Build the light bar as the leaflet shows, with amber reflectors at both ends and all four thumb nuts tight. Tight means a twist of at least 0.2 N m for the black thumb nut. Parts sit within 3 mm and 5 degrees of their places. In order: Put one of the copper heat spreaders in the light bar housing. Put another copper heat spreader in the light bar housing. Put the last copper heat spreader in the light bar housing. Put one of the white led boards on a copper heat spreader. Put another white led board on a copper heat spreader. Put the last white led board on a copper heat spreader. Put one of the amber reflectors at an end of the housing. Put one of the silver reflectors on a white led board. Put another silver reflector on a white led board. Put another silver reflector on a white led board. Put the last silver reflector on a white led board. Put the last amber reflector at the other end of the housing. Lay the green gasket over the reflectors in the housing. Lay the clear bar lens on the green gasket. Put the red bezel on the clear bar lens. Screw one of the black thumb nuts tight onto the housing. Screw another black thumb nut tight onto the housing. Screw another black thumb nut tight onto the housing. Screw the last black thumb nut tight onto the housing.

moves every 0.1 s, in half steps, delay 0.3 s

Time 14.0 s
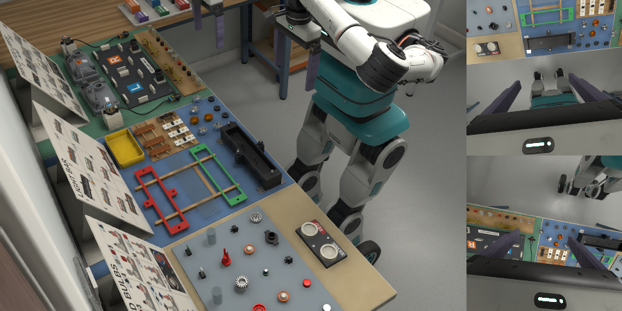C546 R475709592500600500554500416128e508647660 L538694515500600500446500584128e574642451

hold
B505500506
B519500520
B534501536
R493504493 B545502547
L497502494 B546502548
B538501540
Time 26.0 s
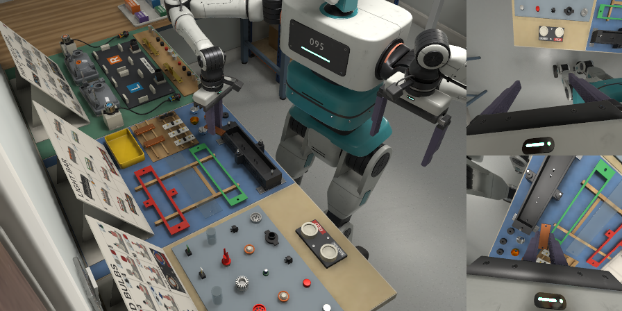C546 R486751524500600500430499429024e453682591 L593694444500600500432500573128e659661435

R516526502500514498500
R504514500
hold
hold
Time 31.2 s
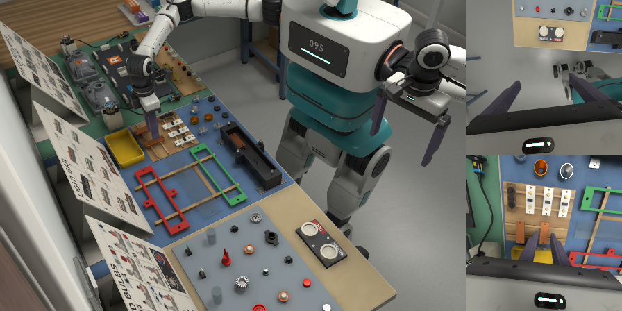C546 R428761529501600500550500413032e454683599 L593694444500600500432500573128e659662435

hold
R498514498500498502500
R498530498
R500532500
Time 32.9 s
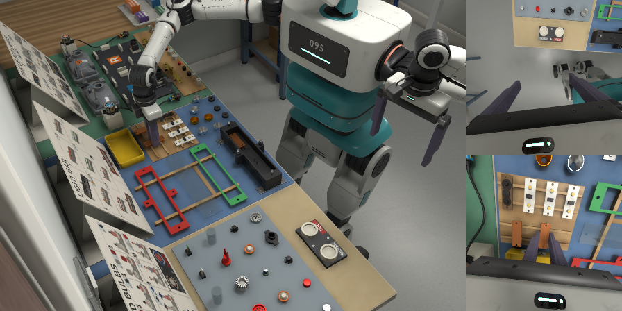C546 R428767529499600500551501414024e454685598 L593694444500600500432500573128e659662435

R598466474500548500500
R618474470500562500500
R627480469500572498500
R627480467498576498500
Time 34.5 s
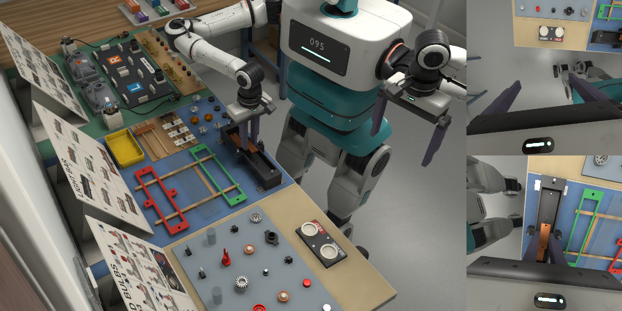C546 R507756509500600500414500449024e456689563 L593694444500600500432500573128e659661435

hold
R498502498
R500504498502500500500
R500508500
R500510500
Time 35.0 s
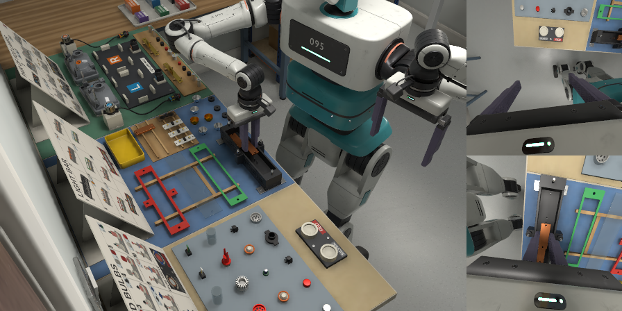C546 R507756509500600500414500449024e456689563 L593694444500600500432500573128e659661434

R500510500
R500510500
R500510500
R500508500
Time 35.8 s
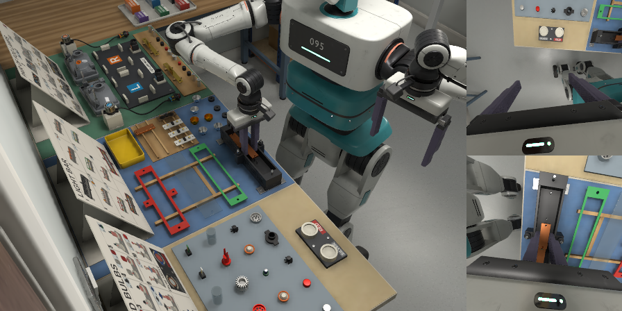C546 R507760508500600501414500449024e456691563 L593694444500600500432500573128e659661434

R500510500
R500510500
R500510500
R500510500
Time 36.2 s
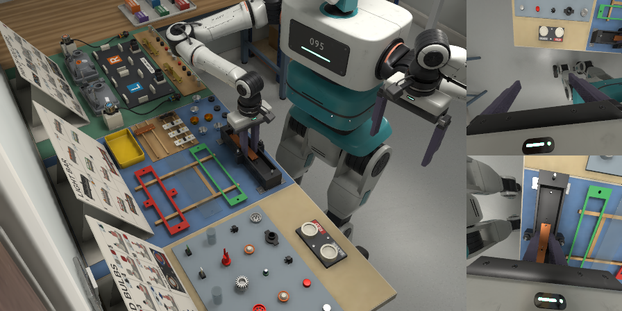C546 R507763508500600501414500449024e456693563 L593694444500600500432500573128e659661434

R500508500
R500510500
R500512500
R500500500
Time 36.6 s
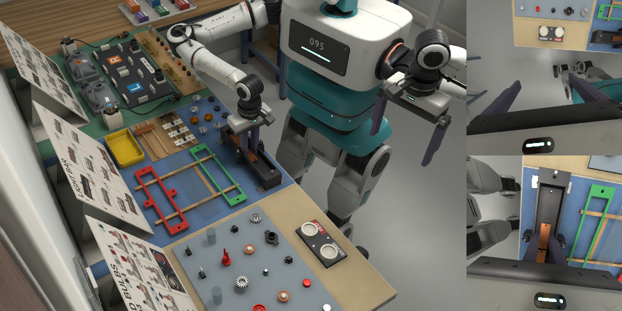C546 R507764508500600501414500449024e456693563 L593694444500600500432500573128e659661434

hold
hold
hold
hold
hold
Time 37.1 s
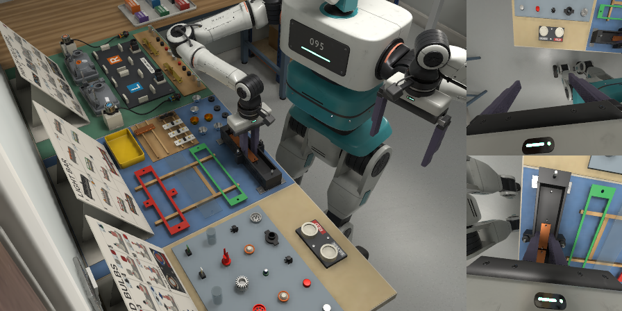C546 R507764508500600501414500449024e456693563 L593694444500600500432500573128e659661434

R500500500500500500510
R500500500500500500504
R500494500
R500466500
R500436500498500500500
R500416500498502500500
R490418503500506498500
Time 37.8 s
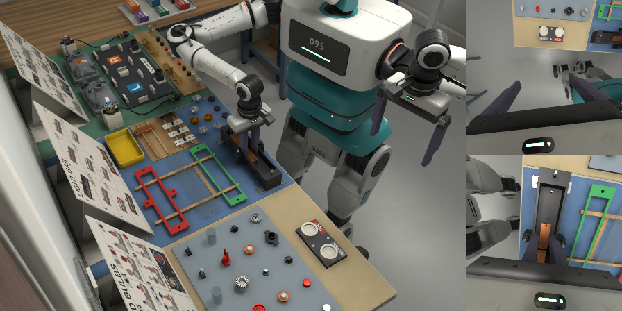C546 R507764509500600501414500449025e456692563 L593694444500600500432500573128e659661434

R461444516502518498500
R427472530502532500505
R402496540502544500500
R386512544500552500500
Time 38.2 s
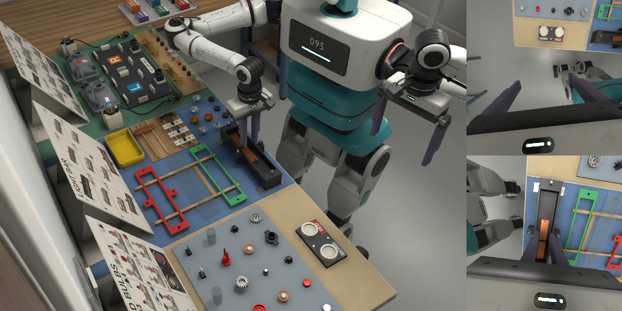C546 R505747509500600499412499452028e454684567 L593694444500600500432500573128e659661434

R380520546500560500500
R378520549502564500500
R380520548502566500500
R380520546500566502500e513490567
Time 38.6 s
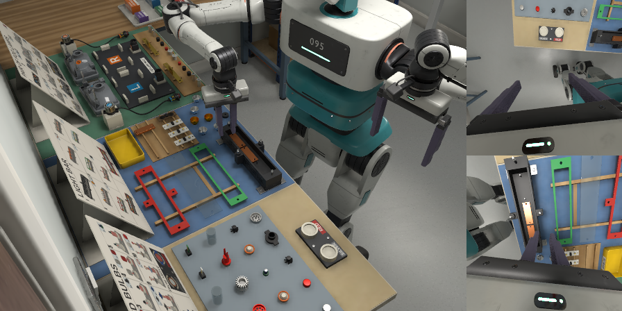C546 R483747518500600499401500485033e453684590 L593694444500600500432500573128e659661434

R380520546500566502500
R380518546500566502500
R380520548500564502500
R382520546500558502500
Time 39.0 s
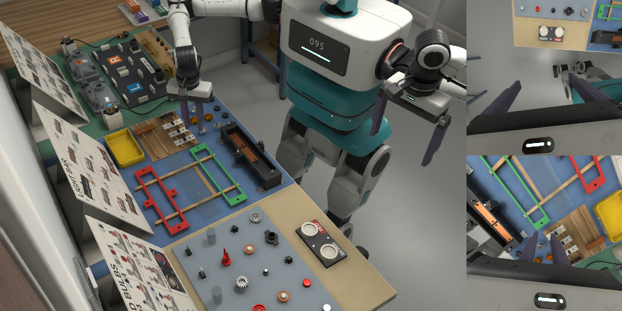C546 R457751528501600500406501535033e456683605 L593694444500600500432500573128e659661435

R388522544500550502500
R401524536500542502500
R432528525500528502500
R465530512500516502500
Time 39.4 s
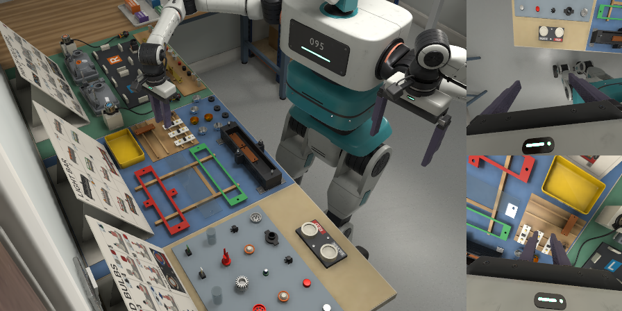C546 R431756539501600500432501574033e457683609 L593694444500600500432500573128e659661435

R486520503
hold
hold
hold
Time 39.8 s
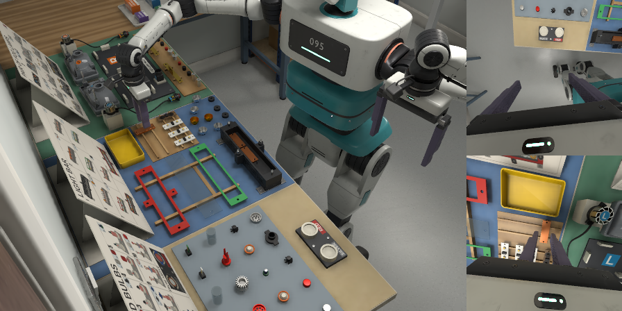C546 R418762544501600500448501585033e457685608 L593694444500600500432500573128e659661434

hold
R502502500
R502516498
R502530498
R502528498
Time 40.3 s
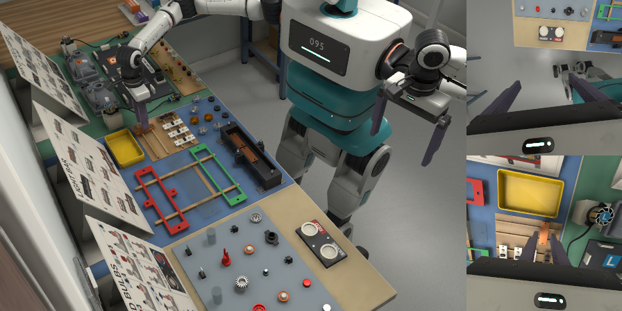C546 R418762544500600500447500585033e457685608 L593694444500600500432500573128e659661434

R500518500
R500510500
R500504500500500502485
hold
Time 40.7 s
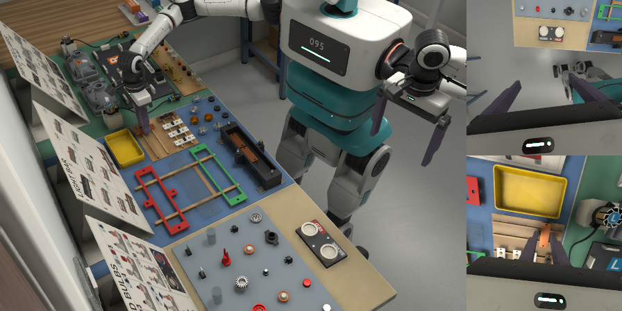C546 R418767543500600500447500585033e457687607 L593694444500600500432500573128e659661434

R500500500500500500500
hold
R500500500
hold
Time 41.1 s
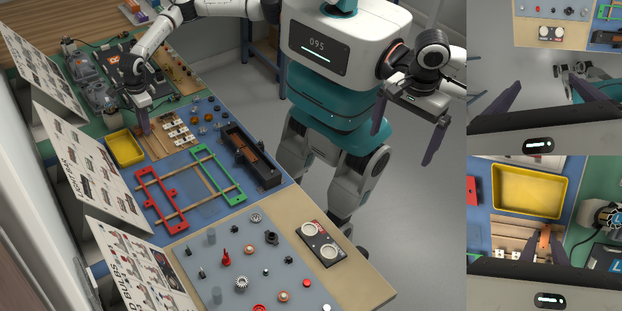C546 R418768544499600500447500585033e457687607 L593694444500600500432500573128e659661434

R500496500
R502476500
R506454497500496500490
R534452482500486500500
R569462465500476500500e498484500
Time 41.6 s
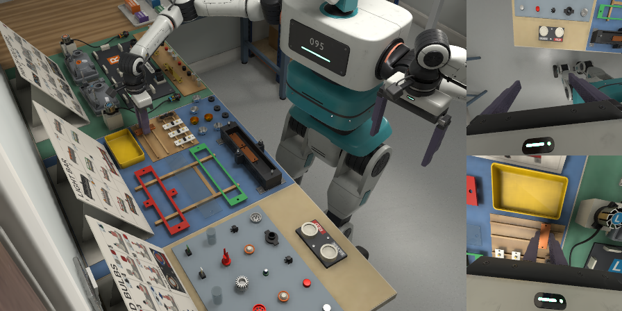C546 R418767544500600500447500585024e457686607 L593694444500600500432500573128e659661434

R595476450502464500500
R611482442502456498500
R618484440500450498500
R618482440500446498500
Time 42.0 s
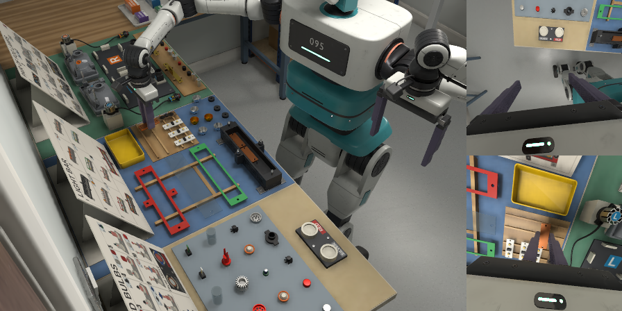C546 R428758538499600500437499577024e457683607 L593694444500600500432500573128e659661434

R618484438500444498500
R618484438500442498500e487500431
R618484440500440498500
R618484440500440498500
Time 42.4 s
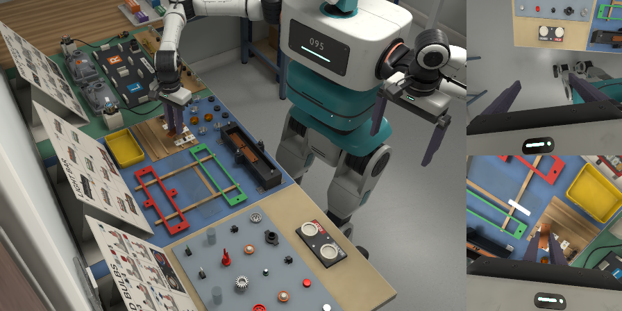C546 R454754525499600500412499547024e454685598 L593694444500600500432500573128e659661435

R618484440500442498500
R618484440500444498500
R618486440500446498500
R616488440500450500500
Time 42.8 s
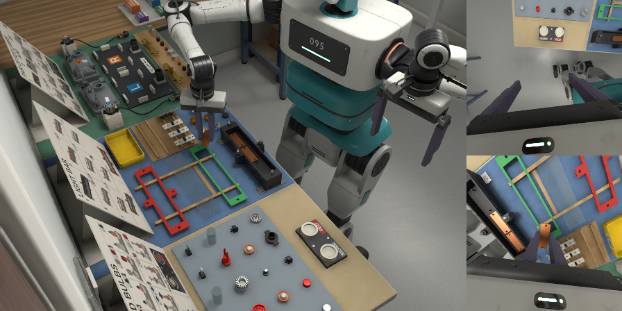C546 R480751512499600500400499504024e453685578 L593694444500600500432500573128e659661434

R611502442500456500500
R597518450500462498500e541504405
R563534467498474498500e531516445
R529538485498486498500e514520480
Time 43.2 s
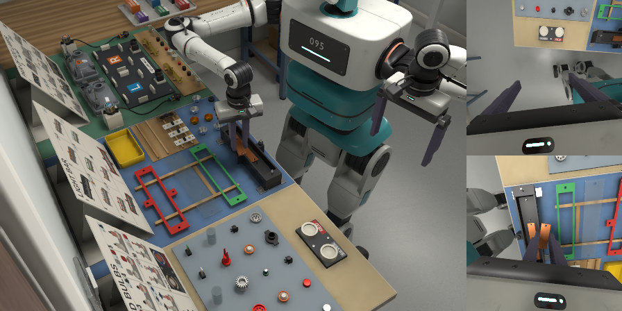C546 R505748498499600501406499465024e459686552 L593694444500600500432500573128e659661434

R508528495
R500512498
R498502500500500500500
hold
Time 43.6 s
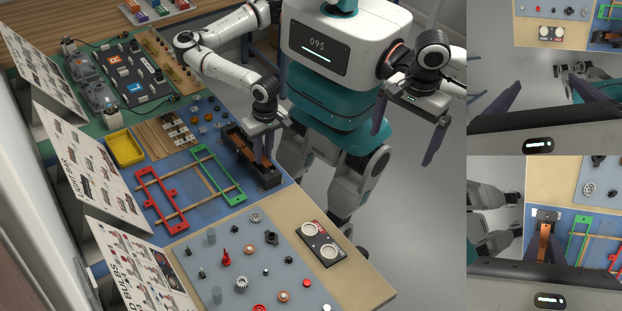C546 R517755492500600500414500449024e463689544 L593694444500600500432500573128e659661435

hold
R500502500
R498504500
R498506500
R498508500
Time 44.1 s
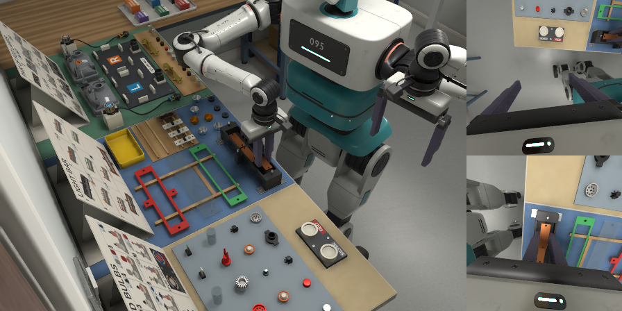C546 R517756492500600500414500449024e463689545 L593694444500600500432500573128e659661434

R500510500
R500510500
R500510500
R500510500
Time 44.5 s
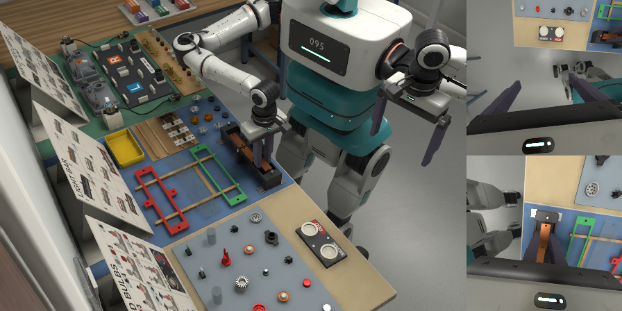C546 R517758492500600500414500449024e463690545 L593694444500600500432500573128e659661434

R500510500
R500510500
R500510500
R500510500
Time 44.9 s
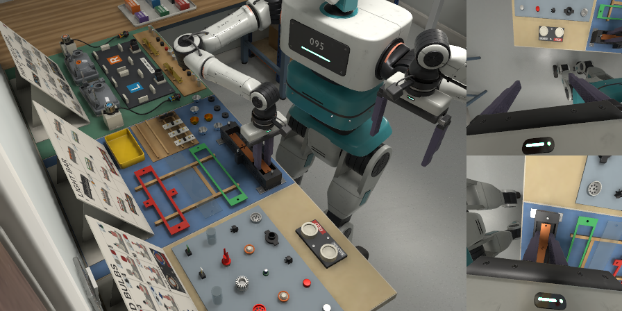C546 R517760492500600500414500449024e463692545 L593694444500600500432500573128e659661434

R500510500
R500508500
R500508500
R500510500
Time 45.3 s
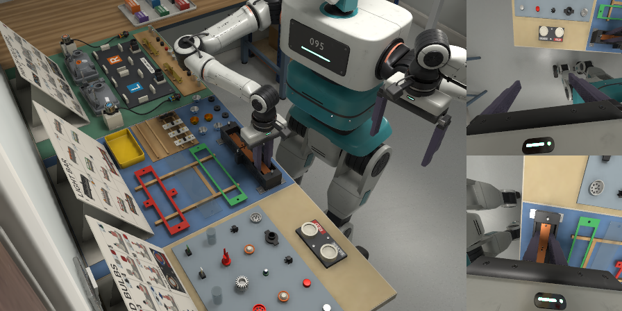C546 R517763492500600500414500449024e464693545 L593694444500600500432500573128e659661434

R500510500
R500510500
R500512500
R500500500
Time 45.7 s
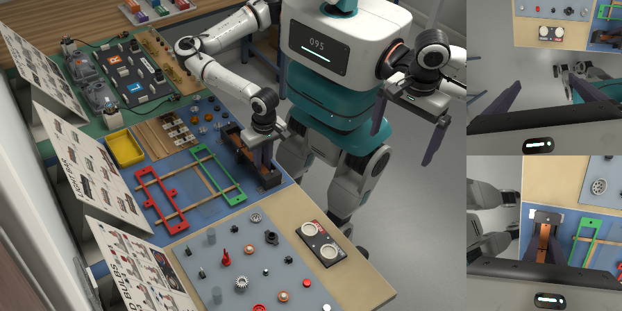C546 R517764492500600500414500449024e464694545 L593694444500600500432500573128e659661434

hold
hold
hold
hold
